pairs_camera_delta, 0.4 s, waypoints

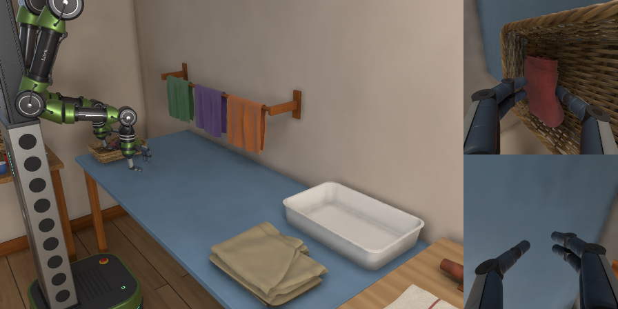R -380 40 1753, 29 62 73, 42 -77 48, 34, tips 0 -26 146, 12 25 146, -12 25 146. L -599 -60 2175, 55 54 64, -59 79 -16, 43, tips 0 31 146, 12 -30 147, -12 -30 147. Base. Camera 811, -3 -93 -38

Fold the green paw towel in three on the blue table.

R: grip=+1 thumb thumb_x=+0 thumb_y=+0 thumb_z=+0 index index_x=+0 index_y=+0 index_z=+0 middle middle_x=+0 middle_y=+0 middle_z=+0 | L: position x=+1 y=-75 z=-28 rotation rx=-1.9 ry=-0.8 rz=+2.1 grip=+2 thumb thumb_x=+0 thumb_y=+1 thumb_z=+0 index index_x=+0 index_y=+0 index_z=+0 middle middle_x=+0 middle_y=-2 middle_z=+0 | base forward=+0 left=+0 turn_left=+0.0
